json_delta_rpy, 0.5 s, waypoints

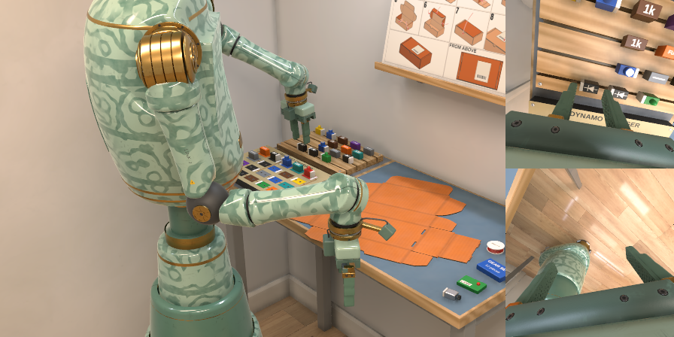R 362 -308 58, 0 0 -100, 0 -100 0, 110. L 302 512 42, 8 5 -100, 61 -79 1, 41. Base. Camera 248 -1554 927, -5 90 -43, 100 2 -7

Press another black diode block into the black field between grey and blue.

{"right": {"position": {"x": -0.1, "y": -0.1, "z": 0.4}}, "left": {"position": {"x": 0.1, "y": 2.0, "z": -23.8}, "rotation": {"roll": -0.1, "pitch": 0.2, "yaw": -0.5}}, "base": {"forward": 0.1, "left": 0.0, "turn_left": 0.0}}
